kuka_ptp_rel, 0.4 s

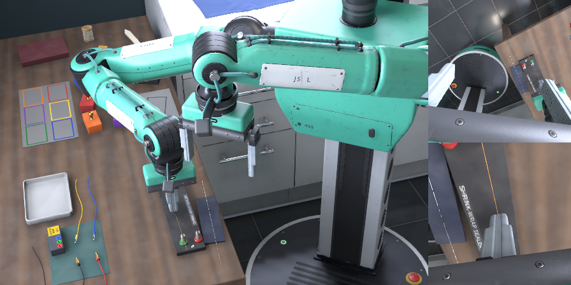R joints 46 71 -52 135 77 -97 21, 391 -320 38, -1 0 -100, 61 -79 0, 0. L joints 124 -1 -97 64 124 -98 66, 568 -109 382, 0 0 -100, 0 -100 0, 110. Torso joints 546. Camera 1420 292 1194, -70 -34 -63, -40 92 -5

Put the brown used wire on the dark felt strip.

R: PTP_REL {A1 2.40, A2 -1.36, A3 1.26, A4 0.77, A5 2.75, A6 -3.04, A7 2.33}
